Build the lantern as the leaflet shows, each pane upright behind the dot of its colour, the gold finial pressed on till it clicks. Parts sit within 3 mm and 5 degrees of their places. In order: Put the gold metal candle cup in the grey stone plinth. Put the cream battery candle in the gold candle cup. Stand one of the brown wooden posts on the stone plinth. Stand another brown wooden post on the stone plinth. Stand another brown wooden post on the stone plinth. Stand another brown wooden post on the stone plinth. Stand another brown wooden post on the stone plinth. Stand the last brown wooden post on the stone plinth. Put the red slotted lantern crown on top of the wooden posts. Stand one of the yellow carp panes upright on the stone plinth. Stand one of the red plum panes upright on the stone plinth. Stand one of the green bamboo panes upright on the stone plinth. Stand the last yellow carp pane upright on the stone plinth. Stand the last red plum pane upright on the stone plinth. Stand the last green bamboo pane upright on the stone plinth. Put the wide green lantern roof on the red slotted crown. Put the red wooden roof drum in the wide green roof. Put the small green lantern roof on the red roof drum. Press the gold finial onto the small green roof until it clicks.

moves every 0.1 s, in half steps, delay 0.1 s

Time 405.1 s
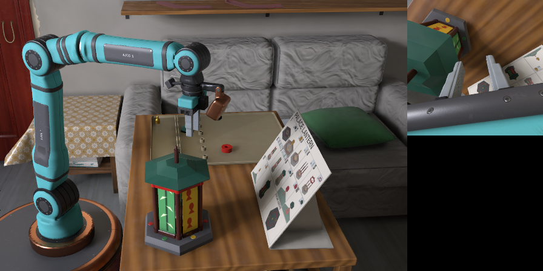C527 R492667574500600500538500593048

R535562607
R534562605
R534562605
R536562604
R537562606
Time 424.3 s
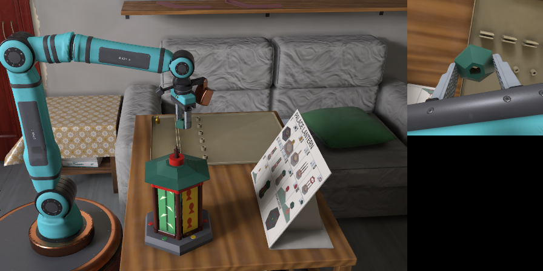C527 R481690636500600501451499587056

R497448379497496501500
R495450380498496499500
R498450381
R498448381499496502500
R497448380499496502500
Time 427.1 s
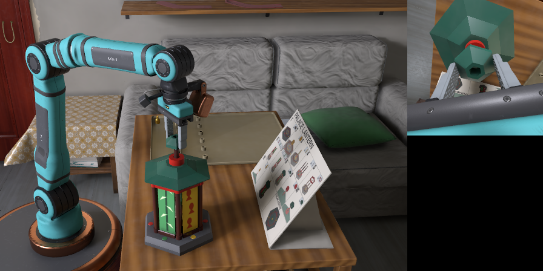C527 R480657540500600501443499582056

R498510503
R498524503
R498536503
R499538502
R499536502
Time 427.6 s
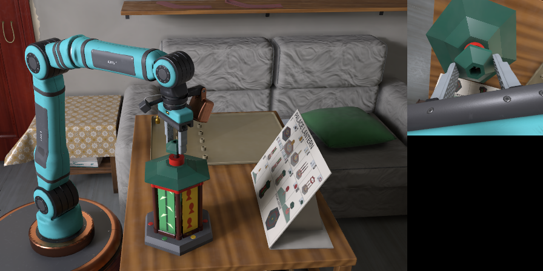C527 R480663540500600501443499582056

R498532503
R498518503
hold
hold
R499498502500500500514
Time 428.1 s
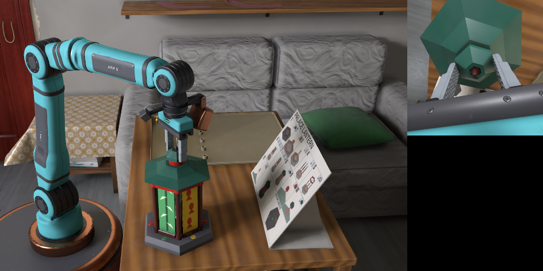C527 R480668540500600501443500582056

hold
hold
hold
R498494503
R498474503
R498450503
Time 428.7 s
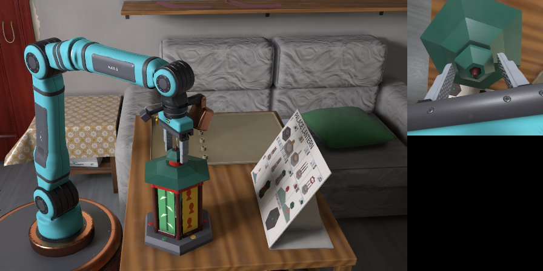C527 R480668540500600501443499582070

R499436504
R499438512
R499454533
R500472560
R500494592500504500500
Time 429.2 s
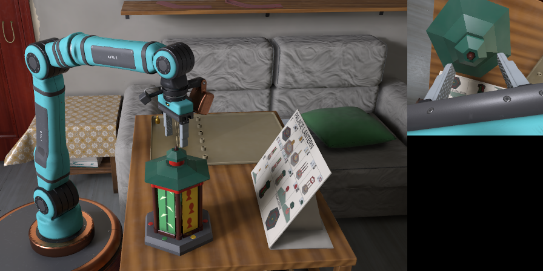C527 R480656544500600501443499582070

R500512612500508500500
R499528623500510500500
R500534624500510500500
R500538623500510500500
R500540622501510498500
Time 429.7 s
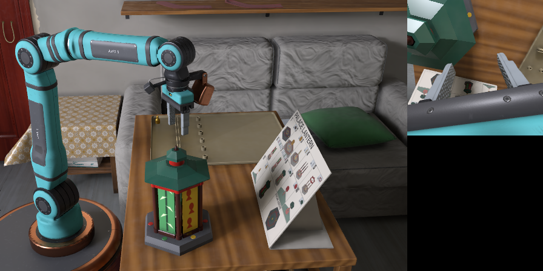C527 R480661570500600500449500586070

R498540622501510498500
R497540623501510498468
R495540622503510499500
R494540623503510499500
R492540622503510499500
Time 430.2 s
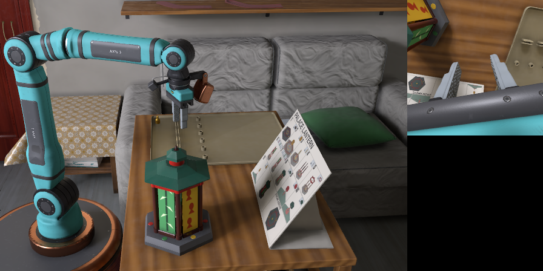C527 R480671598500600500456500590039

R490540622500510500500
R486540621500510500500
R486540621503510499500
R483540621503510499500
R482540620503510499500
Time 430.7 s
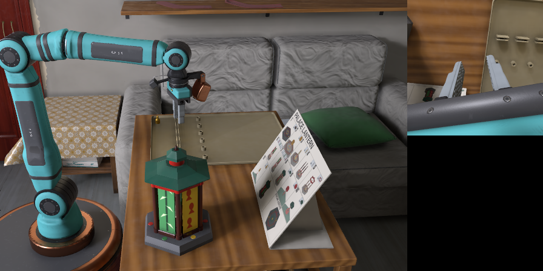C527 R478680626500600500463500593038

R479540621502510501500
R477540620502510501500
R475540619503510499500
R471540619503510499500
R469540618503510499500
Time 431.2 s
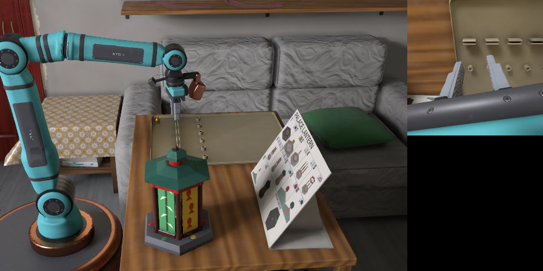C527 R473690654500600499471501596038

R467540618502510501500
R468540616502510501500
R465540617502510501500
R461540616502510500500
R459540616502510500500
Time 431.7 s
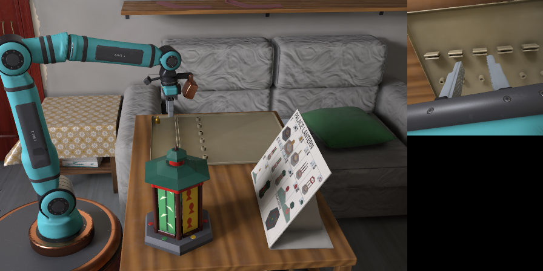C527 R466700682500600499479501598038

R458540614502510500500
R459540614502510500500
R459540615502510500500
R460542613502510500500
R458544609502510500500
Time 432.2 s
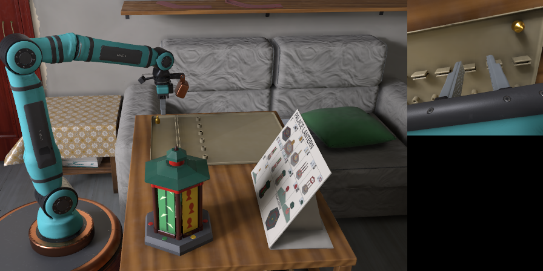C527 R456710708500600499487501599038

R461542602502508500500
R469538583502506500500
R478534562
R485526537
R490518521
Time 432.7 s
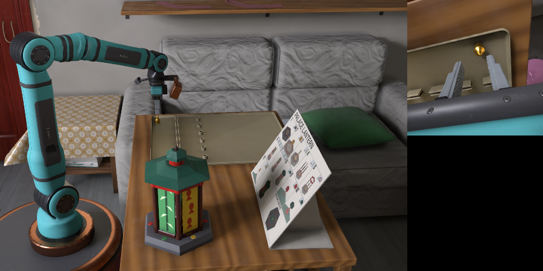C527 R449719728500600499491501600038

R495508508
hold
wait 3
R498498498
R498498496
hold
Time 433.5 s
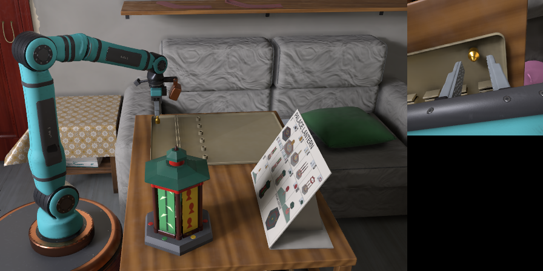C527 R448721730500600500492500600038

R498496496
hold
hold
hold
R498516498
R498534498
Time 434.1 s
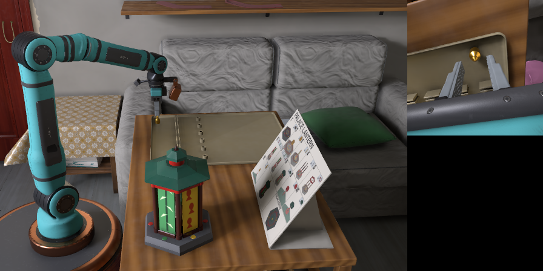C527 R448721729500600500492500600038

R498546498
R496542498
R496534498
R498524500
R498512500
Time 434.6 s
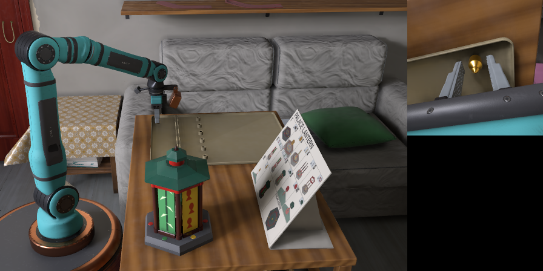C527 R448731729500600500492500600038

hold
hold
R498498498500500500462
hold
hold
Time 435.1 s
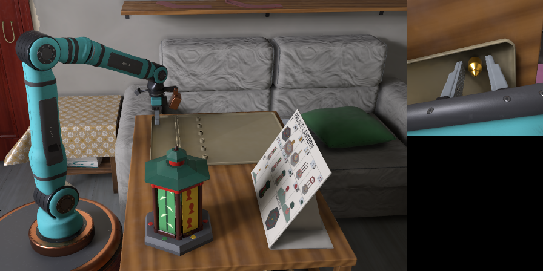C527 R448732729500600500492500600024

hold
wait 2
R498478496
R501458488
R505444462
R510446435
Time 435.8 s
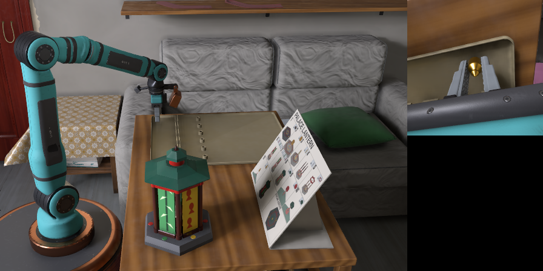C527 R449728728500600500491500600021

R514448409
R515448395
R516450387
R516452383
R518454381
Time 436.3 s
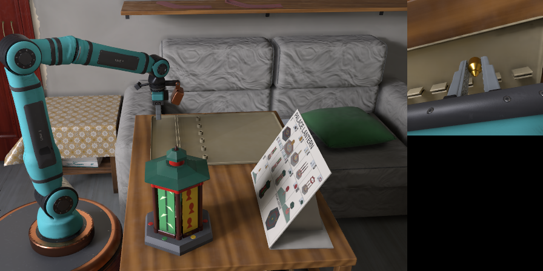C527 R452716706500600501492499600021

R518454381
R518454383
R518454383
R518454383
R518454381
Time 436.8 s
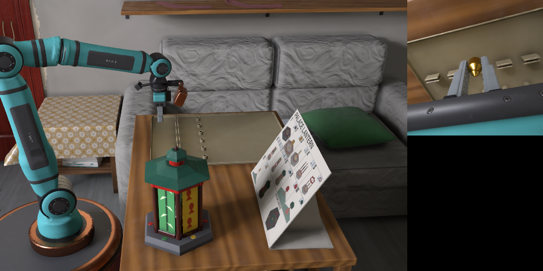C527 R457706679500600501492499600021

R518454381
R518454381
R518454383
R520454383
R520454383
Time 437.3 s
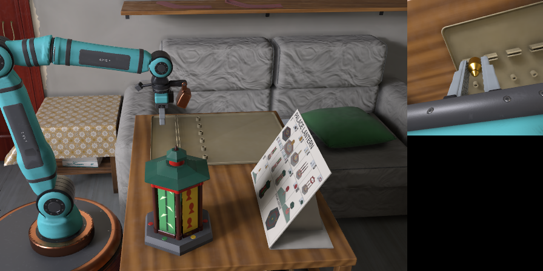C527 R461695651500600501492499600021

R520456383
R518456383
R518456381
R518454381
R520454381
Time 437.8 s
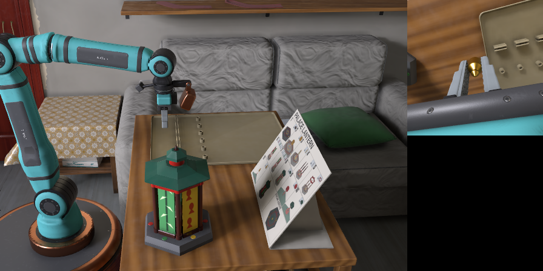C527 R466685624500600501492499600021

R520454383
R520454383
R518454383
R518454383
R518454381
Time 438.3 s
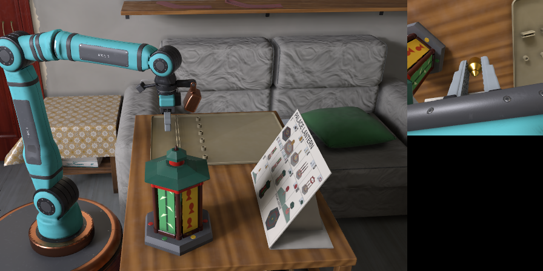C527 R470675597500600501492499600021

R520454381
R520456381
R520456383
R518456383
R518456383
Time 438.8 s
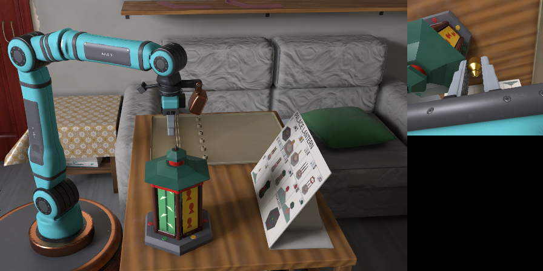C527 R475665570500600501492499600021

R518460387
R519464393
R516472409
R512484429
R506494454
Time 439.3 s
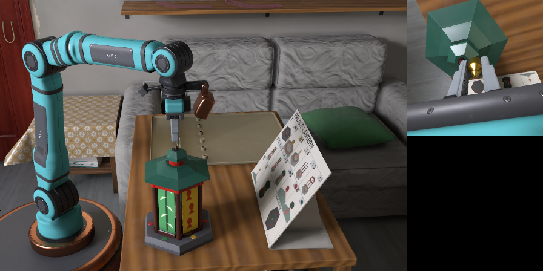C527 R479657545500600501492499600021

R504502476
R501502490
hold
R498498502
hold
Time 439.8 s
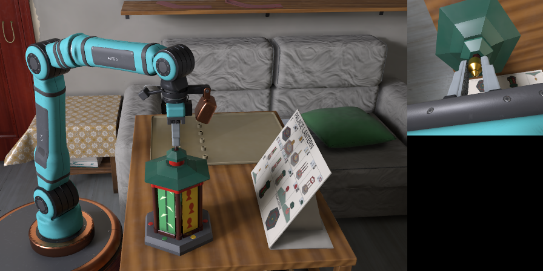C527 R480657540500600500492500600021

hold
hold
hold
R499498506
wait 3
R498508502
R498518504
